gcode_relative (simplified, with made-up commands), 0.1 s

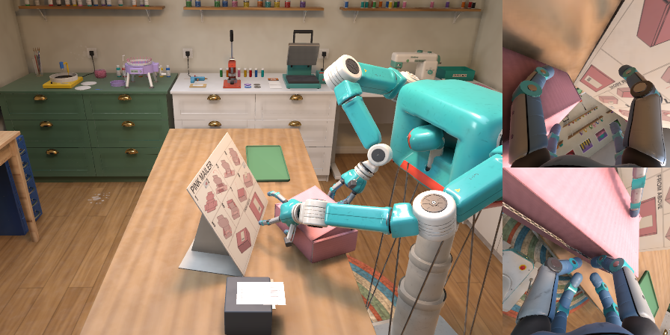R 392 -47 87, 56 -18 -81, -2 -98 20, 21, tips 0 -18 123, 18 0 124, 0 17 123, -17 0 123. L 591 -29 83, 20 -85 -48, 93 32 -18, 122, tips 0 66 123, 65 0 123, 0 -70 122, -66 0 123. Base. Camera 965 1016 773, -24 -87 -43, -97 26 1

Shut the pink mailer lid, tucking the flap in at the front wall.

T1 G91 G1 X-5.8 Y-1.3 Z4.7 A0.5 B1.3 C0.5 S21.5
T1 M100 (index) -1.1 0.0 0.3
T2 G91 G1 X0.0 Y0.0 Z0.0 A0.0 B0.0 C0.0 S101.6
T2 M100 (index) 1.0 0.0 -0.4
T2 M100 (middle) 0.0 1.1 0.0
